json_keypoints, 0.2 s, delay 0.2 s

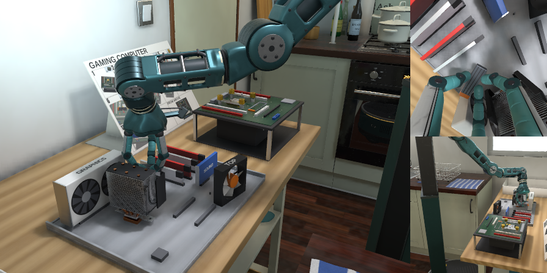R 561 10 78, 0 1 -100, 9 100 1, 20, tips 0 -26 153, 12 7 150, -13 7 150. Base. Camera 434 757 488, -1 -91 -41, -100 1 0
{"arm": {"points": [560.6, 9.0, 198.5, 558.8, -10.1, 78.4, 562.2, 29.6, 78.6], "thumb": [0.0, -26.1, 153.0], "index": [12.2, 7.0, 150.3], "middle": [-12.6, 7.3, 149.9]}, "base": [0.0, 0.0, 0.000]}

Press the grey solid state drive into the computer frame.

{"arm": {"points": [561.2, 9.0, 231.2, 560.0, -2.6, 111.1, 562.1, 22.1, 111.3], "thumb": [0.0, -9.6, 146.1], "index": [8.7, -3.0, 146.2], "middle": [-10.6, -1.2, 146.9]}, "base": [0.1, 0.0, 0.000]}
